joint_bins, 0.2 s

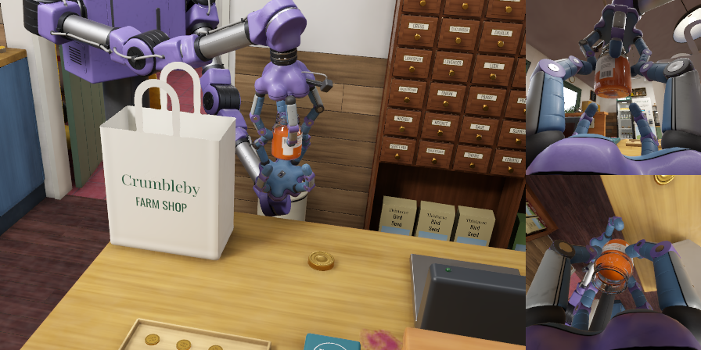R joints 76 -17 37 68 -148 -157, 746 5 249, -4 19 -98, -55 -82 -13, 63, tips 0 -40 178, 42 0 179, 0 42 179, -41 0 178. L joints 36 -12 29 -56 99 129, 743 8 186, 45 -36 81, -89 -21 40, 106, tips 0 63 179, 63 0 179, 0 -63 179, -63 0 179. Camera 1597 -889 732, -65 62 -44, 68 73 4

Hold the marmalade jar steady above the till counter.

123 128 130 120 135 121 62 128 128 128 128 128 128 128 128 128 128 128 128 128 128 128 128 128 128 138 128 128 128 128 128 128 128 128 128 128 128 128
